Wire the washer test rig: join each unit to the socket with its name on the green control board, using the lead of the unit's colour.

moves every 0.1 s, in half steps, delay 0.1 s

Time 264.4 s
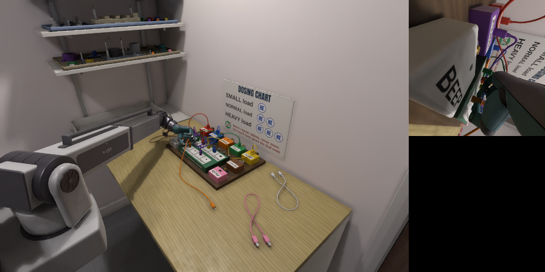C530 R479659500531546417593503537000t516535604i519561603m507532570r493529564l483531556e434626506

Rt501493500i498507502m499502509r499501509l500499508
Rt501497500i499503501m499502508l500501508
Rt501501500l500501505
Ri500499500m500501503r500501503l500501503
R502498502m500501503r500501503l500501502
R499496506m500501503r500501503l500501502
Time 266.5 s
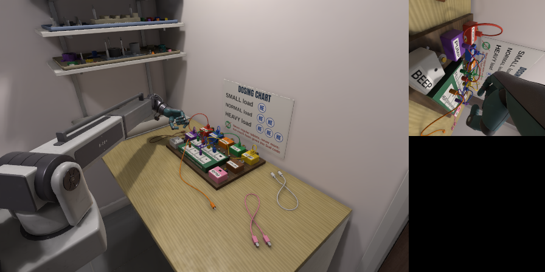C530 R468638510531547417593503537007t517530604i518567605m507536586r492531579l482532570e424608515

B497497500
B491487500
B482475500
B475466499
B473463499
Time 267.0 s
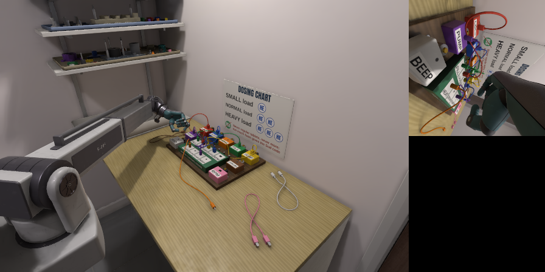C530 R470639502531546417593504537007t517530604i518567605m507536586r492531579l482532570e425608509

R498498498 B477468500
B484478500
hold
hold
hold
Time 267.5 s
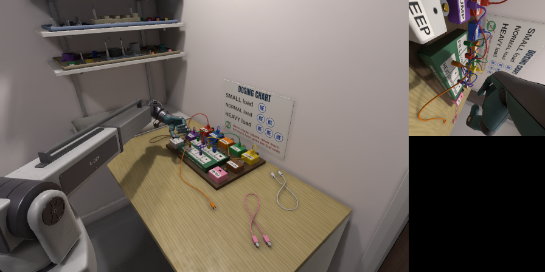C530 R472638487531547417593503537007t517530604i518567605m507536586r492531579l482532570e428608492

hold
hold
hold
hold
R506502491
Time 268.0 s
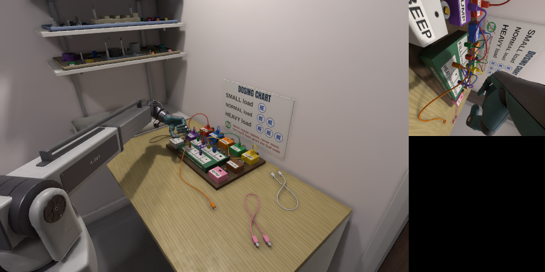C530 R472638487531546417593503537007t517530604i518567605m507536586r492531579l482532570e428608492

R511502478
R522506458502500500500
R530512441504498501500
R537516427504498501500
R540518417504500501500
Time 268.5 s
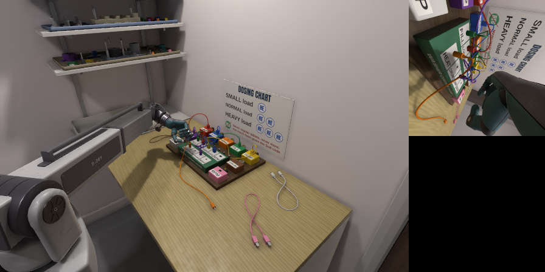C530 R476640477532548418593503538007t517530604i518567605m507536586r492531579l482532570e431609484

R542520413504500501500
R540522415506498501500
R542522415
R540520417504500501500
R542522415504500501500
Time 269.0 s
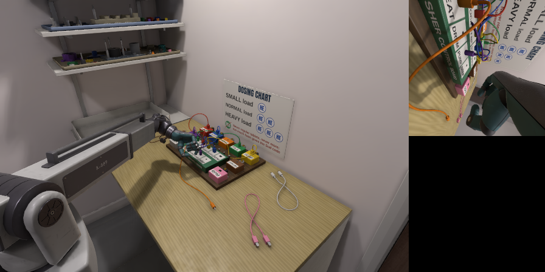C530 R486646455532551420592502539007t517530604i518567605m507536586r492531579l482532570e438612461

R542522415504498501500
R540520415504498501500
R541522413504498501500
R542522413504500501500
R542522415506500501500
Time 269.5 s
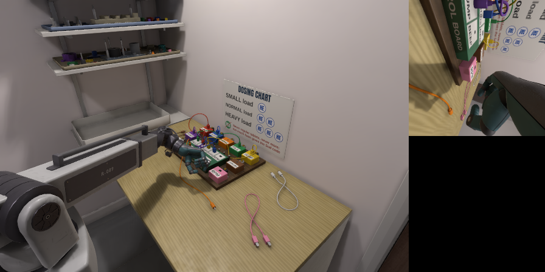C530 R496652432533554423592502540007t517530604i518567605m507536586r492531579l482532570e446615438

R542522417
R540522417504498499500
R535524426504498499500
R528528439504498501500
R522534460
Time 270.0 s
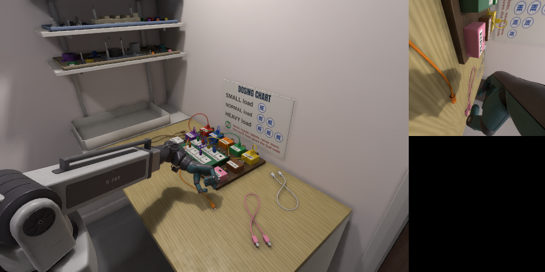C530 R506658411533558425591500540007t517530604i518567605m507536586r492531579l482532570e452619417

R513538478
R506532493
R502522498
R502512500
hold
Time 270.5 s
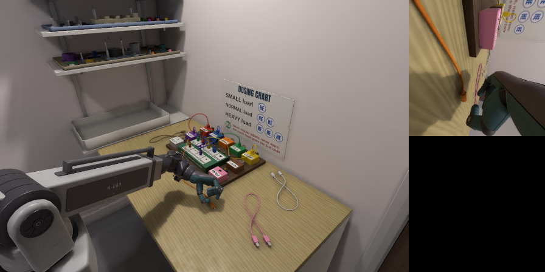C530 R508666407533558425591500541007t517529604i518567605m507536586r492531579l482532570e454625412

hold
hold
R502506500
R500514502502498500500
R500524502502496500500
R502528502
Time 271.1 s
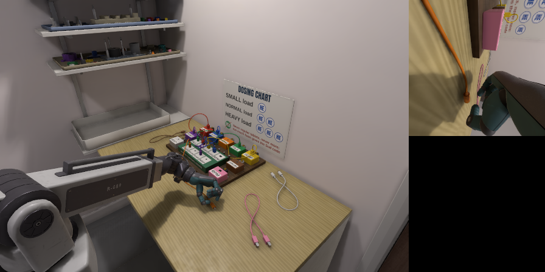C530 R507668408534558426591500542007t517529604i518567605m507536586r492531579l482532570e454626412

R502528502
R502524500
R502516500
R502510500
hold
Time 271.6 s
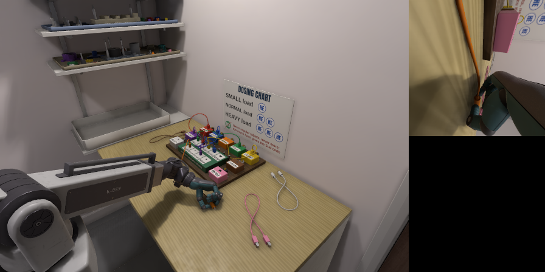C530 R508674408535558427591500542007t517529604i518567605m507536586r492531579l482532570e454631412

hold
R502504500t501501500i500498500
Rt501505500i501495499
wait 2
Ri501495499
hold
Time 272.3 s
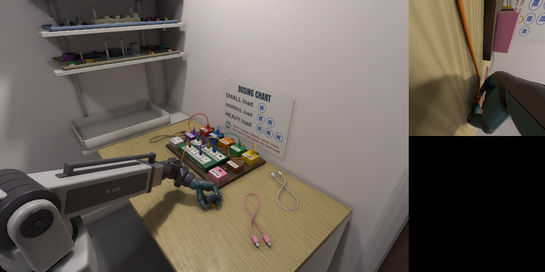C530 R508674408535559427591499542002t517534604i518565605m507536586r492531579l482532570e454631412

Ri501495499
Rt501502500i501495499
hold
Rt500503500i501495499
Rt501502498i501496498r500500499
Rt502510494i503488493m500498496r500499496l501499497
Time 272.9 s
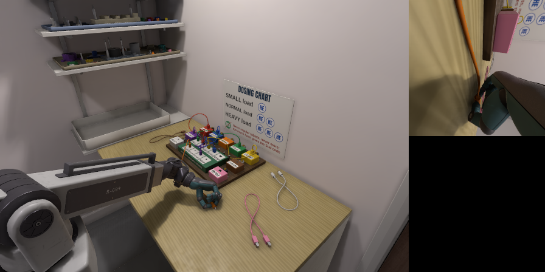C530 R508674408535559427591499542000t517536604i518562605m507536586r492531579l482532570e454631412

Rt503517488i505481486l501499496
Rt502519488i504480485m500498496r500499496l502499496
R500506500500498502500t502520487i503481486m500498496r500499496l502499496
R502500498t503520487i504482487m500498496r500499496l501499496
R502496498m500499496r500499496l501499496
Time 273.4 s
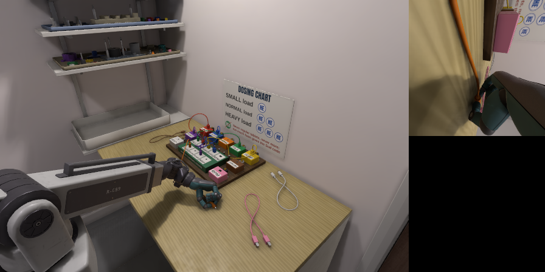C530 R507674408535559427590500543000t517537603i519559603m507534581r492530574l484531565e454631412

R502488500i504481487m500499496r500499496l501499496
R502478500t503516489i503484490m500499496r500499496l501500496
R502468500t502511493i502488494m500499496r500499496
R502462498t502509495i502492496m500499496r500499496l500500498
R502468500t501509494i501492496m500499496r500499496l500500498
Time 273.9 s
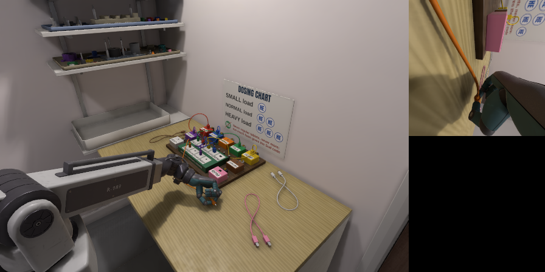C530 R507668408535559427590500543000t517537604i519559604m507532575r492528569l484530559e454628411

R502478500m500500496r500500496
R502490500
hold
hold
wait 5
R503486507502500500500t502514491i503487492r500501498l500501501
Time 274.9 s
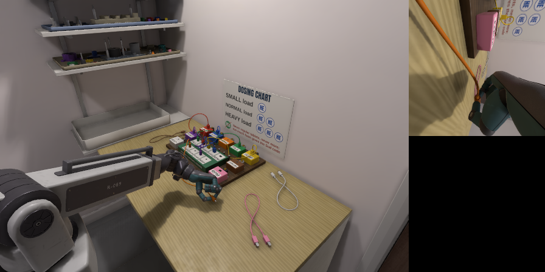C530 R507664408535559427590500543000t517537603i519560604m507532571r492528566l484530557e454623411

R505470513505500503500t502515490i503486491m500500499
R508444527509500506500t502517490i503485491
R510424535512500509500r499500498
R511410542514500509500t503517490
R512406544514498509500t504520487i504482488
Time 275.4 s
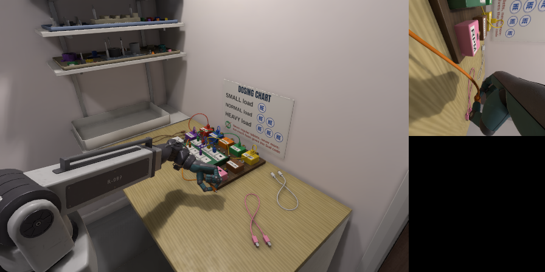C530 R508654413532564431590501543000t517537604i519559604m507532570r492529565l483531557e456612413

R512404546514498511500t504523483i504479484
R512406546514498511500t505525480i505477481
R514408548516500510500t505528476i506475478
R514410548516500510500t506530473i507474475
R513410550516498512500t506531471i507473473
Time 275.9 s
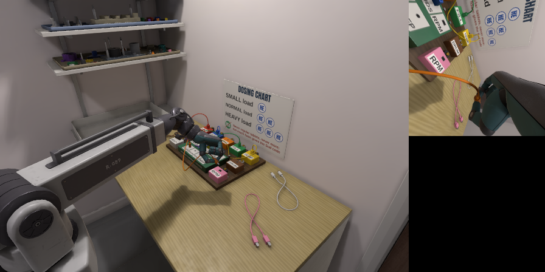C530 R511629425526576441590504544000t517537604i519559604m507532570r492529565l483531557e461588420

R513410552516498512500
R514414555518498512500
R516416557520500513500
R517420561522500513500
R518422566523498516500
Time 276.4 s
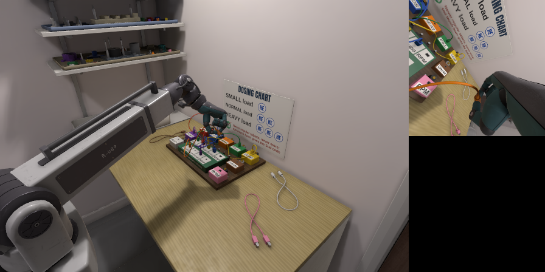C530 R514606440518587454589506546000t517538604i519560604m507532570r492529565l483531557e468565427

R518428572525498518500
R521438579525498518500
R522452585529498519500
R521468587530498519500
R522490585530498519500
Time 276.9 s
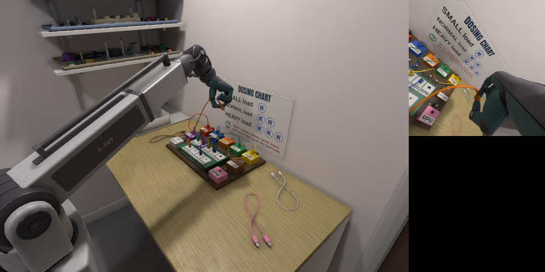C530 R518589461504597475587509549000t517538604i519560604m507532570r492529565l483531557e480545437

R523514587530498521500
R522538583530498521500
R521556579529498519500
R518570572527500516500
R518580566525500516500
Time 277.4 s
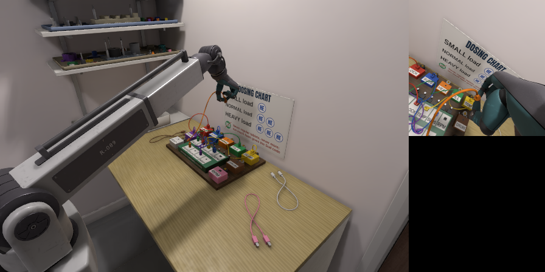C530 R523593484487599500584511554000t517538604i519560604m507532570r492529565l483531557e493548447

R515586559522498513500
R515588559522498513500
R514588557522500513500
R514590557522500513500
R514590557522500513500
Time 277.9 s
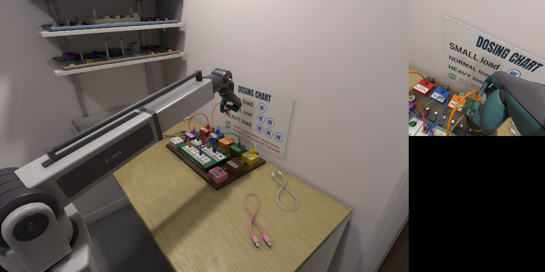C530 R526614501474595519582511557000t517538604i519560604m507532570r492529565l483531557e503568454

R514590557519500515500
R513592552520500513500
R510594545518500510500
R507592530513500507500
R506588518507500506500
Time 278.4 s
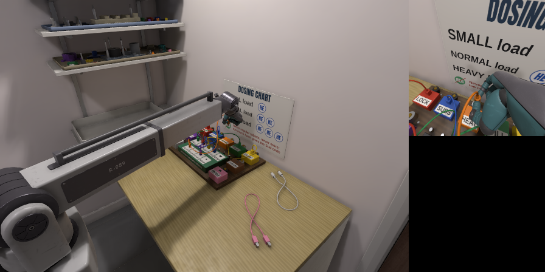C530 R529637517464586535580510559000t517538604i519560604m507532570r492529565l483531557e511592461

R505576507503500503500
R504560501502500500500t506529473i507473476r500500498l501500500
R500540498t506527476i506475479
R500522498t504523482i505477481m500500498r500500497l500500498
R500510498t503520486i504480486r500500497
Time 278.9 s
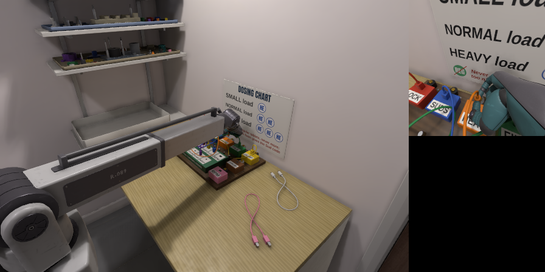C530 R530654520461584538580510560000t517538604i519560604m507532570r492528564l483531556e513609463

R502504498t502516489i503484489
Rr500500499l501500501
hold
Rm500500501l501500502
hold
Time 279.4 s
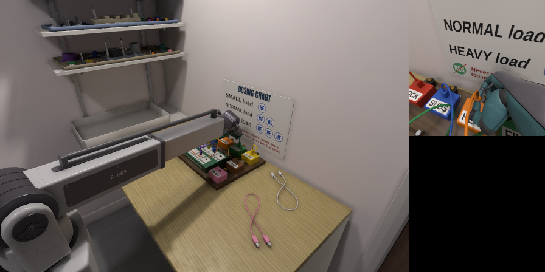C530 R530656519462584538580510560000t517537604i520560604m507532568r492528562l483531555e513610462

hold
hold
R500498498
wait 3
R500502498
R500504498500500502500
R500506498
R500508498498500502500
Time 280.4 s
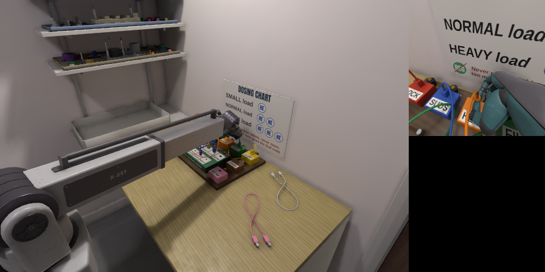C530 R530656519461584537580510560000t517537604i520559604m507532569r492528563l483531555e513610462

R500510498
R500512498
R502512498
R502512498
R502512498t503519487i503481487r499501500
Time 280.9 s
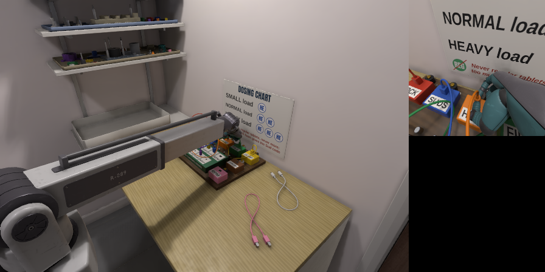C530 R529659519461585536580511559000t517537603i520559603m507532569r492528563l483531556e513612463

R503514497t504522484i504479484
R505520497t504525481i505477481
R502524498t505528478i506475478r500500499
R502526498t505530474i507473474
R502526498t505531472i507473473
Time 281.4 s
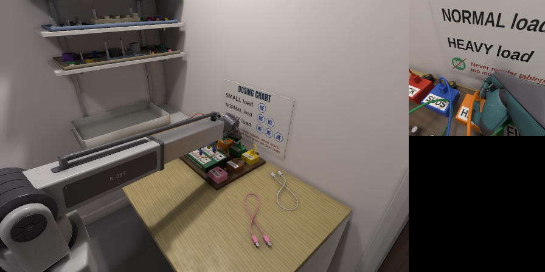C530 R530660519462585537580510559000t518537603i519559603m507532569r492529564l483531556e513613463

Rt505531473i507473474
R500518500i507473475
R502514500
R502510500
R502508498
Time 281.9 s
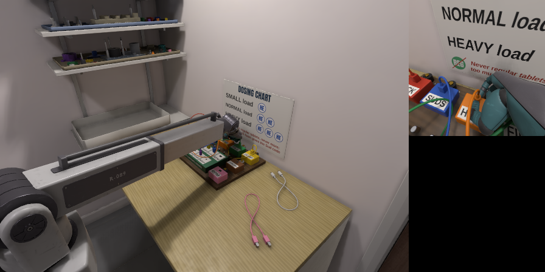C530 R530660519462585536580510559000t520537603i519559602m507532569r492529564l483531556e513614463

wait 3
R502510498
R502514498
R502518498
R502522498
R502526498
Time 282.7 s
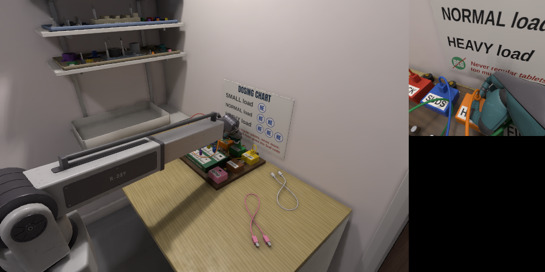C530 R530660519462585537580510559000t520538604i519559602m507532569r492529564l483531556e513614463

hold
R502520500501500504500
R502514500
R500510500
R500508500
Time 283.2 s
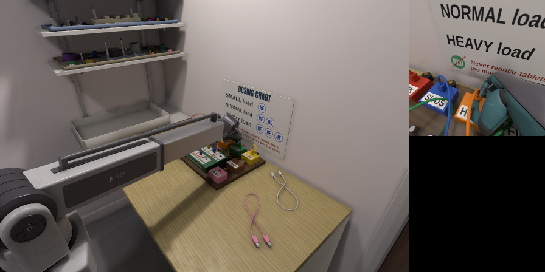C530 R530661518462585536580511559000t520538604i519559602m507532569r492529564l483531556e513615463

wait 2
Rt501518488i504484490
Rt500499500i500500499r501500500
Ri500501500r500500501
Rt500499500i500501500r499500500
Rt500499500r499500500
Ri500501500r500500499
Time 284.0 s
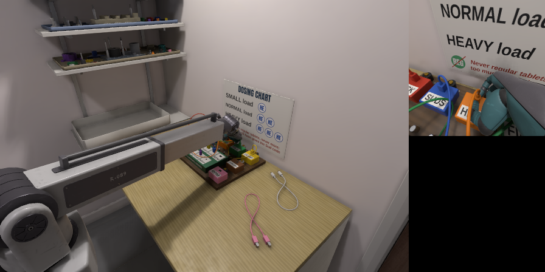C530 R530661519462585536580511559000t520536604i519561602m507532569r492529565l483531556e513614463

Rt500495501i499504501m500500501r500501500l500500501
R502506498t498491501i499506502m500500503r500500503l500500502
Ri499507503m500502510r499501510l500500508
Rt498497499i500503502r499501509l500499509
R505504497i500500501m500502509r499501505l500501509
R508502494t499502499i500499501m499503509r500501503
